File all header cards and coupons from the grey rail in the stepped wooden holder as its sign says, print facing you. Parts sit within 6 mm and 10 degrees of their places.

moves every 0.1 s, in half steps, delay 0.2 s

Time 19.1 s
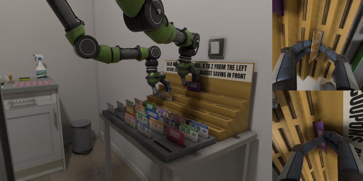C511 R573538487542581542575443534000t500506636i512520646m488520646e506467405 L540553498553583514432552449020t500513645i512475647m488475647e444489463

Rt500489505i500504500m500504500
Rt500489505i500502501m500502501
Rt500491504
Rt500495502
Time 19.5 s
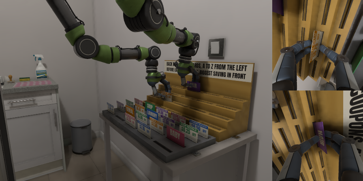C511 R573538487542581542575443534015t500492644i512524646m488524646e506467405 L540553498553583514432552449020t500513645i512475647m488475647e444489463

hold
hold
R497470498 L499470497
R492444493 L496446495
R466438466 L477442484
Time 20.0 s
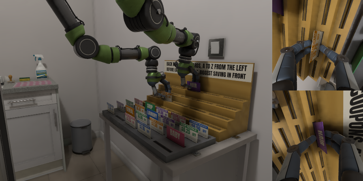C511 R573538487542581542575443534020t500487646i512525646m488525646e506467405 L540553498553583514432552449020t500513645i512475647m488475647e444489463

R437454433 L453458473
R413476407 L436476462
R403490396499500502500 L430486457
R400502394 L429494456
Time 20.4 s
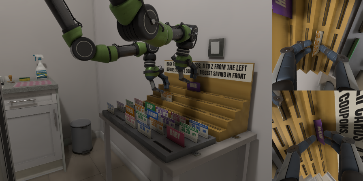C511 R565529479542581542575443534020t500487646i512525646m488525646e498479395 L534545495553583514432552449020t500513645i512475647m488475647e437493460

R400510394 L430498457
R401516395499500502500 L429502458
R402518398 L429504458
R402520398499500502500 L428506457
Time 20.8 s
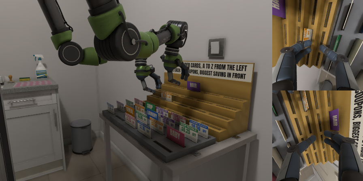C511 R548530461541581541576444534020t500487646i512525646m488525646e484492379 L523544488554583514432553449020t500513645i512475647m488475647e426497455

R402524398 L428506457
R402528398498500503500 L428508457
R404532399 L429510458
R407536401498500503500 L429514458
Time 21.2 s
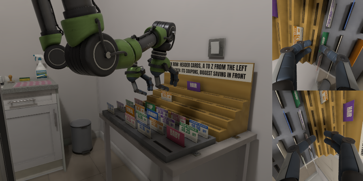C511 R534533446541581541576445534020t500487646i512525646m488525646e473498366 L512545482554583514432553449020t500513645i512475647m488475647e416499450

R409542402 L431518459
R410550405498500503500 L433524460
R412560409 L435530461
R422578419 L441540465
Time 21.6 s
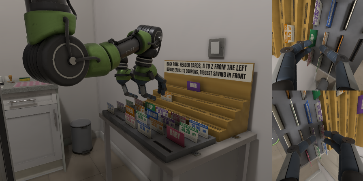C511 R517541428539583540577446535020t500487646i512525646m488525646e455500345 L499548474553583514432552449020t500513645i512475647m488475647e401501444

R437592433499500502500 L452552472
R463598457 L471564483
R484592479 L488570493
R495570492 L495562497
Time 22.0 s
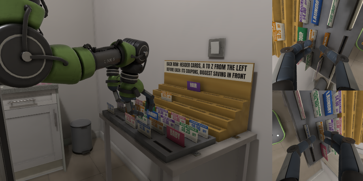C511 R506553417539583540577447535020t500487646i512525646m488525646e447498333 L491555469553583514432553449020t500513645i512475647m488475647e393500441

R495548497 L497544498
R495524497 L495524497
hold
hold
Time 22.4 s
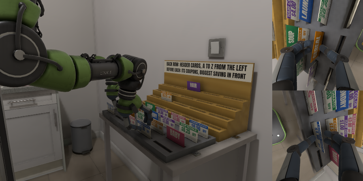C511 R505565415538583540578448535020t500487646i512525646m488525646e445498331 L490565469553583514432552449020t500513645i512475647m488475647e392500441

hold
hold
hold
hold
hold
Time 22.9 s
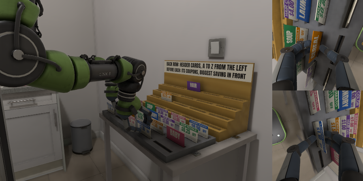C511 R504565415538583540578448535020t500487646i512525646m488525646e445498331 L490565469553583514432552449020t500513645i512475647m488475647e391500441

R499500502 L499498502
hold
hold
L500500500
hold
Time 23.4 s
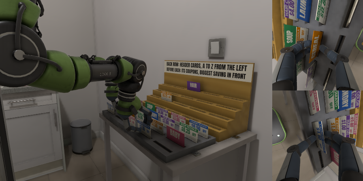C511 R505566415538583540578448535020t500487646i512525646m488525646e445498331 L490565469553583514432552449020t500513645i512475647m488475647e392500441

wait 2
Lt500489496i500505500m500505500
Lt500489495
Lt500489495
Lt500490495
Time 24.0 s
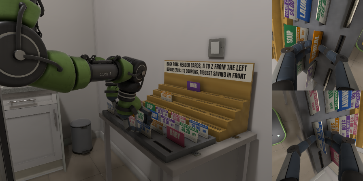C511 R505566415538583540578448535020t500487646i512525646m488525646e445498331 L490566469553583514432552449009t500505642i512479647m488479647e392500441

Lt500492496
Lt500492496
hold
Lt500496498
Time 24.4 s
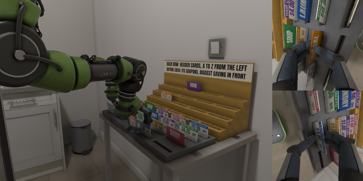C511 R505566415538583540578448535020t500487646i512525646m488525646e445498331 L490566469553583514432552449000t500495637i512480647m488480647e392500441

Lt500495498m500501500
Lt500495497i500502499
Lm500503499
Li500504499
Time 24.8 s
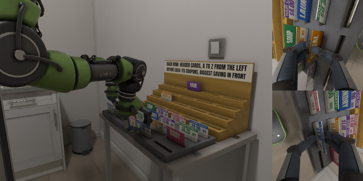C511 R505566415538583540578448535020t500487646i512525646m488525646e445498331 L490566469553583514432552449000t500491636i512479647m488479647e392500441

Lt500499498i500505498m500505498
Lt500500499i500507498m500506498
Rt500511495i500495500m500496500
hold
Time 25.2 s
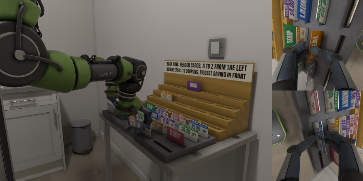C511 R505566415538583540578448535020t500487646i512525646m488525646e445498331 L490566469553583514432552449000t500491635i512480646m488480646e392500441

Rt500511495m500496500
Rt500510495
Rt500509495
Rt500507496
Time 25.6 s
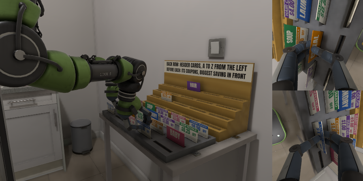C511 R505566415538583540578448535003t500500640i512520646m488520646e445498331 L490566469553583514432552449000t500492635i512481646m488481646e392500441

Rt500504498
Rt500505498
Rt500506497i500499500m500498500
Rt500506497
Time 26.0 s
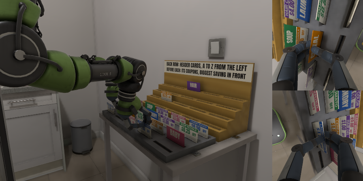C511 R505566415538583540578448535000t500506637i512520646m488520646e445498331 L490566469553583514432552449000t500492635i512481646m488481646e392500441

Ri500497500m500496500
Rt500503498i500495500m500495500
Rt500500499i500494499m500494499
Rt500498500i500493498m500493498
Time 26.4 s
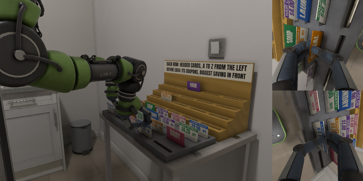C511 R505566415538583540578448535000t500510635i512521647m488521647e445498331 L490566469553583514432552449000t500492635i512481646m488481646e392500441

R498494499t500497500m500494498 L498494499
R498468499 L498468499
R502438501 L500436500
R516414509 L514408508
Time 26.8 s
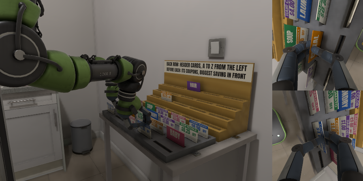C511 R505564415538583540578448535000t500507635i512518647m488518647e445498331 L490564469553583514432552449000t500492635i512481646m488481646e392500441

R533410519 L529396517
R555420533 L553402531502500497500
R572438543 L572416543
R584454550 L590432553503500495500
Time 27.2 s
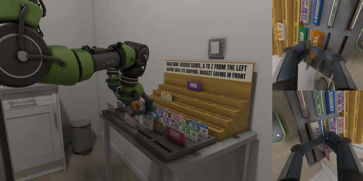C511 R508552417538583540578448535000t500506635i512518647m488518647e446498333 L493550471554583514432553449000t500492635i512481646m488481646e394500441

R590466553 L598442558503500495500
R593472555 L600452559506500494500
R593478555 L602458560
R593484555 L602464560503498495500
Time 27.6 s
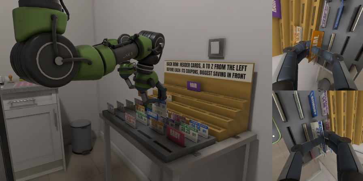C511 R522544425538584540578448535000t500506635i512518647m488518647e455500345 L508539480556582515433555450000t500492635i512481646m488481646e408500447

R593488555 L603468561
R595492556 L605474562501500498500
R595496556 L608476561
R595500556 L608480561
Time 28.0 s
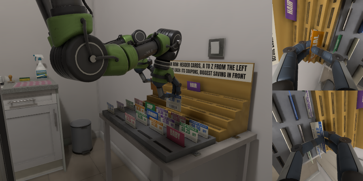C511 R540542436538584540578448535000t500506635i512518647m488518647e471499361 L528533491557580517435557451000t500492635i512481646m488481646e430496457

R593504555 L608484561
R593508555 L607488563
R588514552 L602492560
R572524540 L580500549
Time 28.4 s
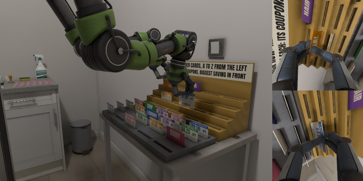C511 R557543446538584540578448535000t500506635i512518647m488518647e485494372 L547531502557580517434557451000t500492635i512481646m488481646e448486466

R548528528 L556508535
R524522514 L529510517
R507510504
hold
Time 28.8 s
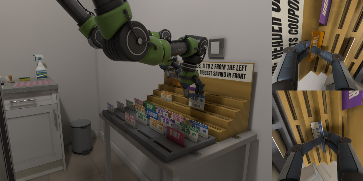C511 R567547452538584540578448535000t500506635i512518647m488518647e493489379 L559532509557580517434557451000t500492635i512481646m488481646e460477471

hold
hold
hold
R503500502 L500504500
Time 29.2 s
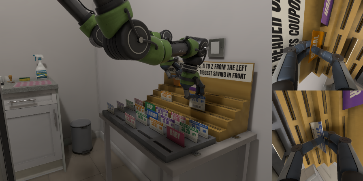C511 R567547452538583540578448535000t500506635i512518647m488518647e494489379 L559532509558580517434558451000t500492635i512481646m488481646e460477472

R506500501500502500500 L499508502
R504502500 L497514501
R501506498 L498520499
R498512499 L497526498
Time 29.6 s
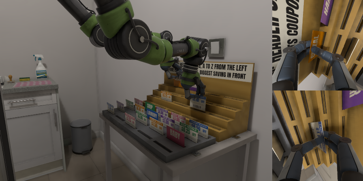C511 R568548452538583539578448535000t500506635i512518647m488518647e494488380 L559533510558580517434558451000t500492635i512481646m488481646e460476472

R497518498 L497526498
R498524499 L498518499
R497526498 L498510499
R498518499
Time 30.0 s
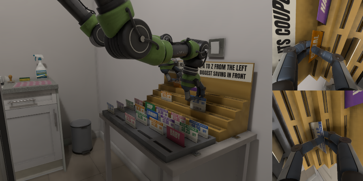C511 R568551452539583539578448534000t500506635i512518647m488518647e494488380 L559538510557580517434557451000t500492635i512481646m488481646e460476472

hold
R498502499
hold
hold
